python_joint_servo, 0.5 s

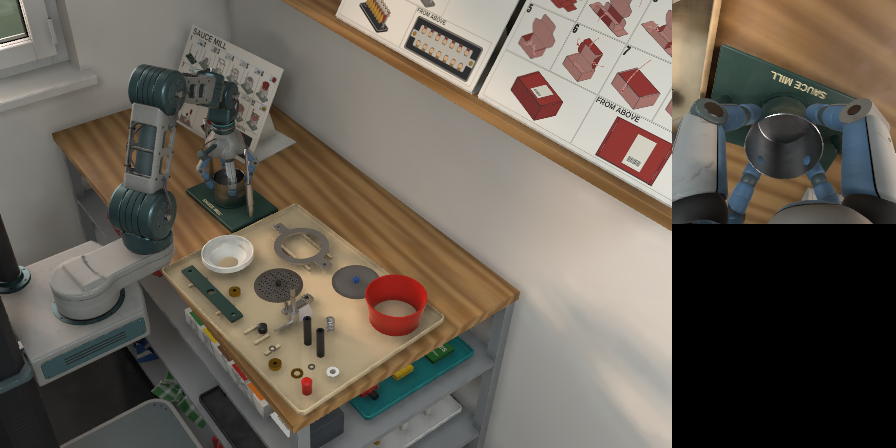R joints -5 -27 20 107 0 54 -38, 542 213 79, 0 0 -100, 35 94 0, 76, tips 0 -47 157, 48 0 157, 0 48 158, -48 0 157. Torso joints 594. Base. Camera -220 -1282 1263, 47 62 -63, 80 -60 1
arm.servo_j([-0.091, -0.468, 0.341, 1.860, 0.000, 0.942, -0.658])
arm.gripper.move(0.076)
arm.move_thumb(0.000, -0.047, 0.157)
arm.move_index(0.048, 0.000, 0.157)
arm.move_middle(0.000, 0.048, 0.158)
arm.move_ring(-0.048, 0.000, 0.157)
torso.move(0.594)
base.move(0.000, 0.000, 0.000)

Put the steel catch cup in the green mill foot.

arm.servo_j([-0.089, -0.469, 0.341, 1.867, 0.000, 0.936, -0.657])
arm.gripper.move(0.086)
arm.move_thumb(0.000, -0.054, 0.157)
arm.move_index(0.054, 0.000, 0.157)
arm.move_middle(0.000, 0.054, 0.158)
arm.move_ring(-0.054, 0.000, 0.158)
